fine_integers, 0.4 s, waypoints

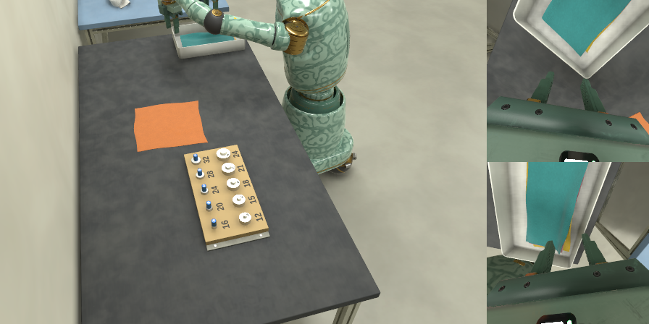R 522 -78 127, 0 1 -100, 74 -68 0, 50. L 671 83 128, 0 0 -100, -73 68 0, 50. Base. Camera 228 1785 1078, 5 -69 -72, -100 -8 0
52185,-7834,12723,-28718,-12595,-33,5035,67149,8323,12825,12574,-28778,4,4966,0,0,0

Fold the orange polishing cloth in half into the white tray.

62655,-8267,11762,-25047,-18912,-122,5035,68866,13042,11739,18943,-25059,-104,4966,-8,4,0
